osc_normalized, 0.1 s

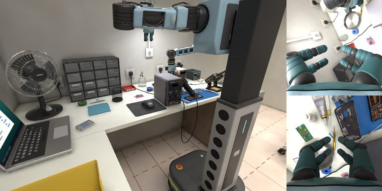R 454 -8 854, -5 -10 -99, -91 41 0, 17, tips 19 -16 131, 19 17 132, -19 16 131, -19 -16 131. L 465 202 1188, 55 -42 -72, -57 44 -69, 28, tips 19 22 109, 19 -22 109, -19 -22 109, -19 22 109. Base. Camera -493 739 1214, 83 -41 -39, -45 -89 -2

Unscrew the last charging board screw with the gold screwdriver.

[-0.003, -0.002, -0.015, 0.000, 0.000, 0.000, 0.70, 0.000, 0.000, 0.000, 0.000, 0.000, 0.000, 0.000, 0.000, 0.000, 0.000, 0.000, 0.000, 0.000, 0.000, 0.000, 0.000, 0.000, 0.000, 0.50, 0.000, 0.000, 0.000, 0.000, 0.000, 0.000, 0.000, 0.000, 0.000, 0.000, 0.000, 0.000, 0.000, 0.000, 0.000]
